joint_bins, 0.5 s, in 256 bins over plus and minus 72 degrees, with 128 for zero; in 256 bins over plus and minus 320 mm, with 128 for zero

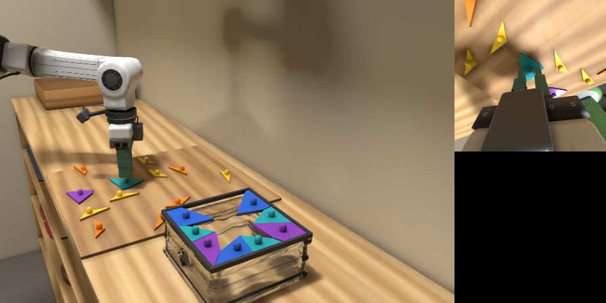R joints -78 70 103 113 -66 -86 -14, 675 104 47, 0 0 -100, -41 -91 0, 22. Torso joints 441. Base. Camera 422 -757 440, 49 79 -37, 85 -52 2

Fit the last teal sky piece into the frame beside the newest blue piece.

128 126 130 126 131 130 128 0 128 128 128 128
